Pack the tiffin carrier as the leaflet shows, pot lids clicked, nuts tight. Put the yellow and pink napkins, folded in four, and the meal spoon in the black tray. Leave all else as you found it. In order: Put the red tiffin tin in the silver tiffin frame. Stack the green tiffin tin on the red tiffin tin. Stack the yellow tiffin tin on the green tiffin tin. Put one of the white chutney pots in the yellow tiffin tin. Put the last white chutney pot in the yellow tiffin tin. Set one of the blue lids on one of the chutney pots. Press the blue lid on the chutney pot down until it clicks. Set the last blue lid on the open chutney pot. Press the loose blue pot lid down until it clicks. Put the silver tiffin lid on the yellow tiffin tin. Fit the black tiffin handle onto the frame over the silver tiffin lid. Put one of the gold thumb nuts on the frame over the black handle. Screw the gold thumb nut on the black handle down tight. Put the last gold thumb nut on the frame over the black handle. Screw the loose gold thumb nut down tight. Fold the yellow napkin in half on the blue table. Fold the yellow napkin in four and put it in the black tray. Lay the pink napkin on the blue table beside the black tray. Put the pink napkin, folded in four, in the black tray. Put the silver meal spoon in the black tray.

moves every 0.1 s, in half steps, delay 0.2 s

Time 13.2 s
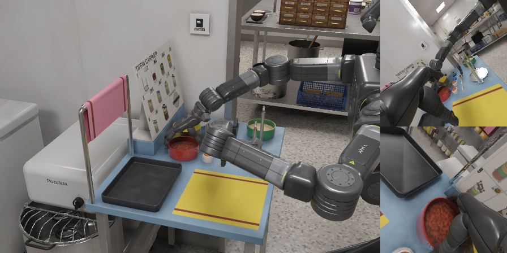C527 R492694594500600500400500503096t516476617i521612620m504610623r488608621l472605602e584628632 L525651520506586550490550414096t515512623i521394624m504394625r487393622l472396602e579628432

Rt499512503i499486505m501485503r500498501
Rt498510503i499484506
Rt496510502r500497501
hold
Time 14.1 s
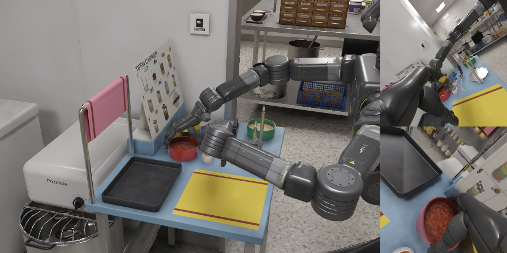C527 R492693594500600500400500503096t516481619i521613620m504610624r487607621l472603603e584628632 L525651520506586550490550414096t515512623i521394624m504394625r487393622l472396602e579629432

R503466501
R504460500
R503452501
R503450501
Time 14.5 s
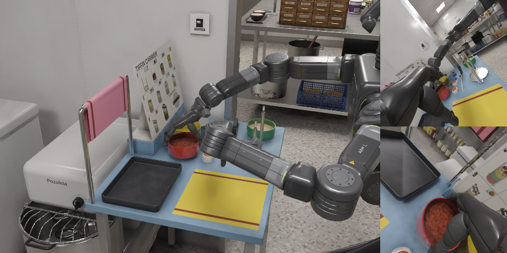C527 R492687594500600500400500503096t515480619i522611621m503610625r488606622l472602603e585625633 L525651520506586550490550414096t515512623i521394624m504394625r487393622l472396602e579628432

R503452501
R503460501
R503468501
R503476501
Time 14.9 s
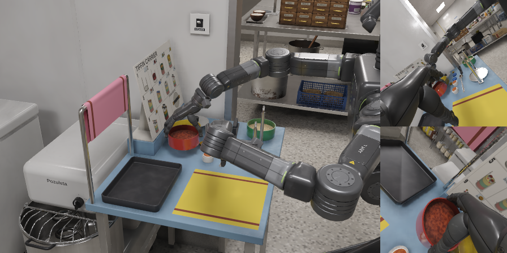C527 R492679594500600500400500503096t515480619i522611621m504610625r488606622l472602603e585620634 L525651520506586550490550414096t515512623i521394624m504394625r487393622l472396602e579628432

Rt498509502m502486502
hold
hold
R522496502500504500500
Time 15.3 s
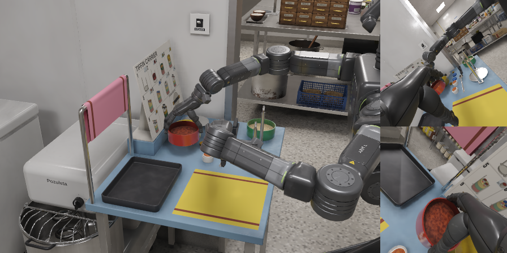C527 R492676594500600500400500503096t515480618i522611621m504609625r488606622l472602603e585619634 L525651520506586550490550414096t515512623i521394624m504394625r487393622l472396602e579628432

R545494499501508502500
R569494500499514503500
R584494499499516503500
R591496500498518501500
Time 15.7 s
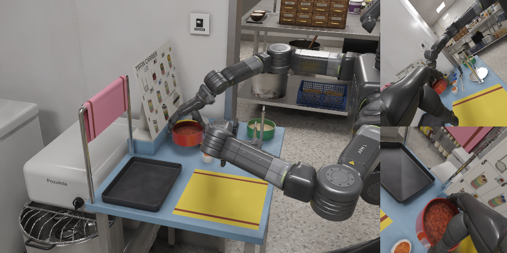C527 R500676594499600500400499508096t516480618i522611621m504609625r488606622l472602603e588617641 L525651521506586550490550414096t515512623i521394624m504394625r487393622l472396602e579628432

R592494500498518501500
R590494498500518500500
R592496498500518500500
R591496496500518500500
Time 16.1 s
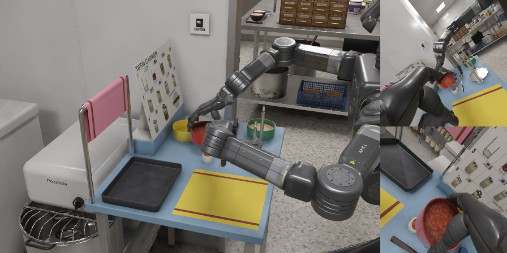C527 R518676594497600499402498521096t516480618i522611621m504609625r488606622l472602603e594614650 L525651520506586550490550414096t515512623i521394624m504394625r487393622l472396602e579628432

R588496495500518500500
R578496490500512500500
R568498488500506500500
R563498485i497486504m501485502
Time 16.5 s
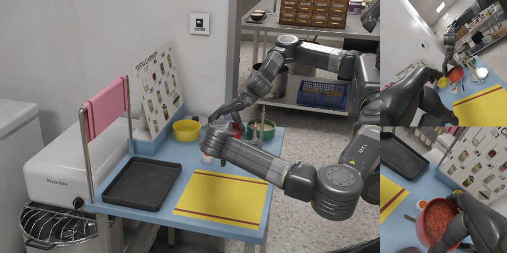C527 R536676592496600499406497533096t516480618i522611621m504609625r488606622l472602603e597613655 L525651520506586550490550414096t515512623i521394624m504394625r487393622l472396602e579628432

R562500484
R562500482
R559500481
R551502482
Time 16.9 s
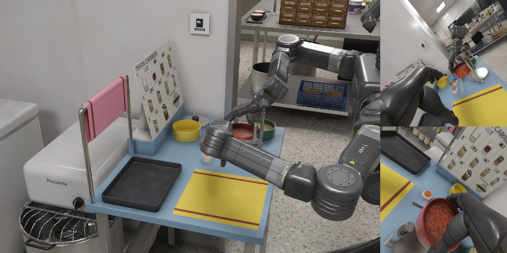C527 R549676589496600499406496534096t516479618i521610621m504609625r488605622l472602603e598614656 L525651520506586550490550414096t515512623i521394624m504394625r487393622l472396602e579629432

R542504485
R535508490
R531510492
R525512492
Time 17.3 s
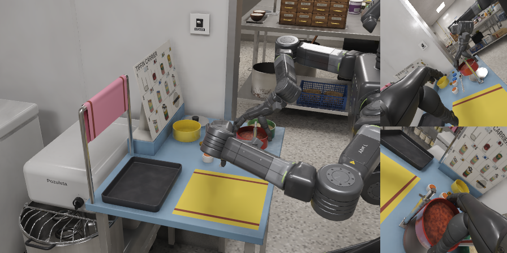C527 R558678585496600499406496533096t516479618i521610621m504609625r488605622l472602603e597615654 L525651520506586550490550414096t515512623i521394624m504394625r487393622l472396602e579629432

R519514494
R512518497
R504520500
R503520501
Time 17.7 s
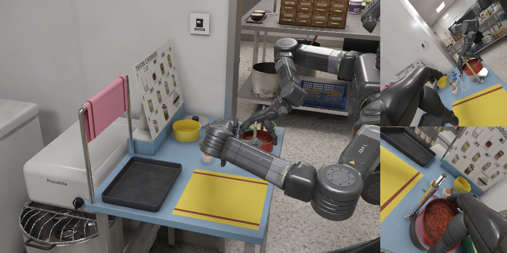C527 R561681584496600499406497533096t516479618i521610621m504609625r488605622l472602603e596618653 L525651520506586550490550414096t515512623i521394624m504394625r487393622l472396602e579629432

R501516502
R503512501
R503508501
hold
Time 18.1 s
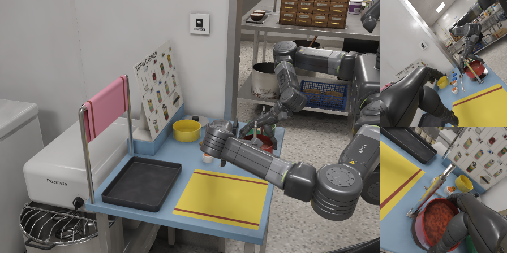C527 R561686584496600500406497533096t516479618i521610621m504609625r488605622l472602603e595620653 L525651521506586550490550414096t515512623i521394624m504394625r487393622l472396602e579629432

hold
hold
R503498501
R503502501
R502504499
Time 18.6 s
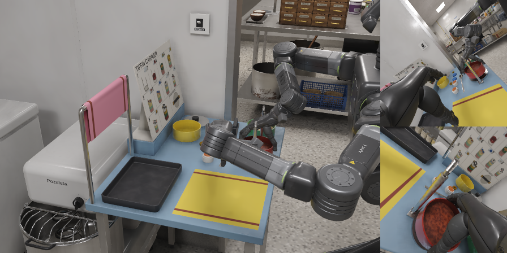C527 R561687584496600500406497533096t516479618i521610621m504609625r488605622l472602603e595621653 L525651520506586550490550414096t515512623i521394624m504394625r487393622l472396602e579629432

R502506499501500502500
R500506500
R501506502
R503506501
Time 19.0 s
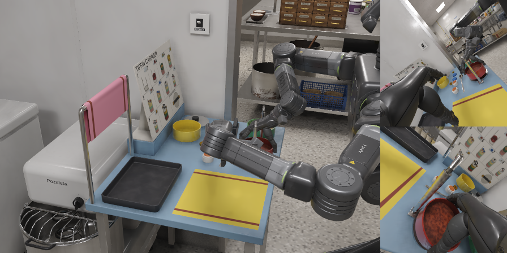C527 R561689584496600500406496533096t516479618i521610621m504609625r488605622l472602603e595622652 L525651520506586550490550414096t515512623i521394624m504394625r487393622l472396602e579629432

R503506501
R503504501
R503502501
R503502501
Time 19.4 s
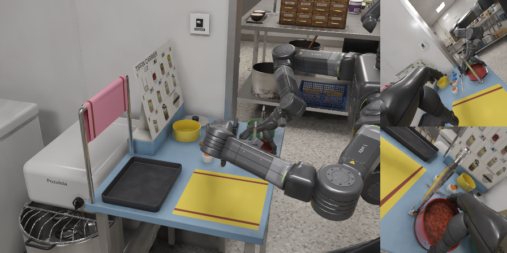C527 R561690584496600500406496533096t516479618i521610621m504609625r488605622l472602603e595623652 L525651520506586550490550414096t515512623i521394624m504394625r487393622l472396602e579629432

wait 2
R503500501t501507503i499490503m501490501
Rt499502501i499497501m501497501r500499500
Rt500500499i500501500m500501500r500501500
Rt498499499i500501499m500501499r500502499l500501499
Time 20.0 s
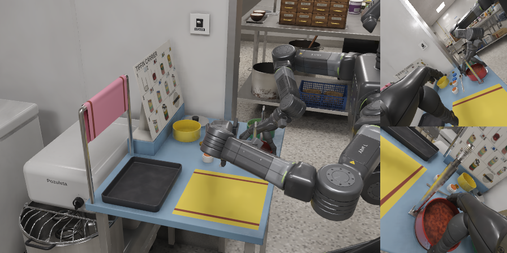C527 R561691584496600500406496533096t517478618i521611621m504609625r488606622l472602603e595624652 L525651520506586550490550414096t515512623i521394624m504394625r487393622l472396602e579628432

R503500501501500502500t499498499i500501499m500501499r500502499l500502499
Rt497498499i500501499m500502498r500503498l500503498
Rt502494496i500505496m500507495r500507496l499509494
Rt498491493i500509493m501514489r500511493l500513491
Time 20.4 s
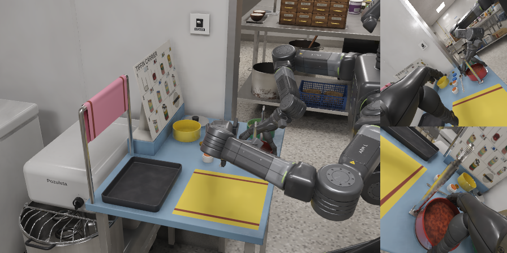C527 R561691584496600500406496533096t516476617i521613620m503612624r487608621l472603603e595624652 L525651520506586550490550414096t515512623i521394624m504394625r487393622l472396602e579629432

Rt496492493i500508494m501511491
Rt497496496i500505497m500505495r500509493
Rt500502501l500505496
Rr500504497l499505496
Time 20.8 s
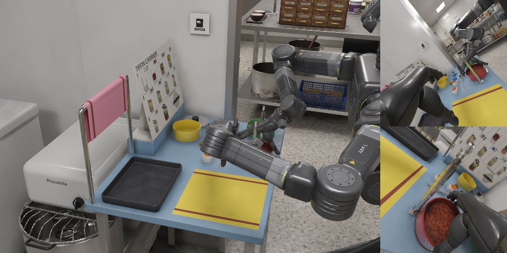C527 R561691584495600500406496533096t513467609i521622613m504624614r487619614l472614595e595624652 L525651521506586550490550414096t515512623i521394624m504394625r487393622l472396602e579629432

Rt501503503l499505496
Rt501502502
hold
hold
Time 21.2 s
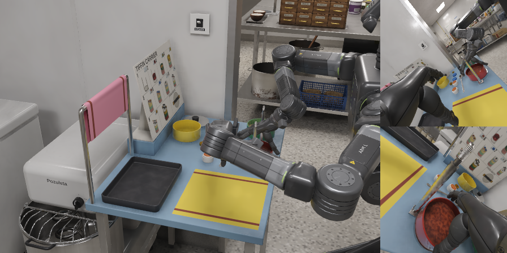C527 R561691584495600500406496533096t515470612i521622613m504623614r487623611l471619591e595624652 L525651520506586550490550414096t515512623i521394624m504394625r487393622l472396602e579629432

R503476501t500499499
R503452501
R501428502499500498500t500501500
R503414501500500496500
